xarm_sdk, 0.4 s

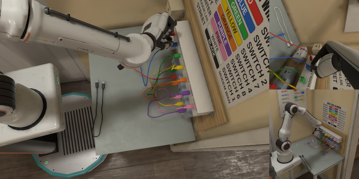R 688 120 266, 71 -4 -71, 10 99 4, 0, tips 22 57 174, 24 76 176, 9 62 94, -14 59 84, -30 58 76. Camera 450 -270 920, 7 32 -95, 97 -24 -1
arm.set_servo_cartesian([687.7, 120.1, 265.9, 176.7, 45.0, 172.0])
arm.set_gripper_position(0)
arm.move_thumb(22.4, 56.7, 174.2)
arm.move_index(23.5, 76.1, 175.9)
arm.move_middle(9.5, 62.1, 93.9)
arm.move_ring(-13.9, 59.0, 83.6)
arm.move_little(-30.1, 57.8, 75.9)

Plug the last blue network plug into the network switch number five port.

arm.set_servo_cartesian([637.9, 172.2, 260.7, 176.6, 47.1, 168.3])
arm.set_gripper_position(47)
arm.move_thumb(22.3, 45.8, 176.3)
arm.move_index(22.4, 87.1, 177.9)
arm.move_middle(8.6, 62.9, 100.9)
arm.move_ring(-13.8, 58.9, 89.1)
arm.move_little(-30.5, 56.9, 80.9)
